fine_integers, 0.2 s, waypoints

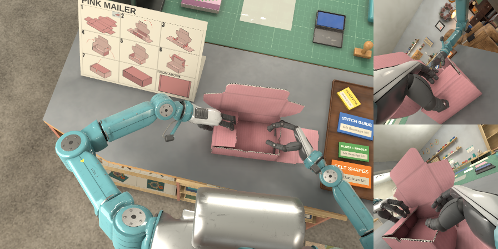R 488 -78 69, -2 97 -23, 99 6 13, 31, tips 15 24 124, 21 70 125, 4 69 125. L 478 87 71, 15 -43 -89, -12 88 -45, 59, tips 15 -10 124, 22 -84 126, 4 -83 125. Base. Camera -19 97 1283, 37 8 -93, 22 -97 1
48829,-7812,6904,-12805,-15054,-11590,3060,1520,2380,12447,2083,6961,12546,389,6920,12502,47794,8705,7136,-2302,29382,-6928,5891,1527,-995,12434,2150,-8449,12591,388,-8324,12506,0,0,0

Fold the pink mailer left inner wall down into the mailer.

48697,-7636,6014,-12763,-14869,-11515,3342,853,2120,12412,2086,6964,12544,289,7020,12602,47995,8393,6534,-2226,29936,-4462,5875,1438,-996,12431,2145,-8367,12588,365,-8326,12496,-3,2,-1
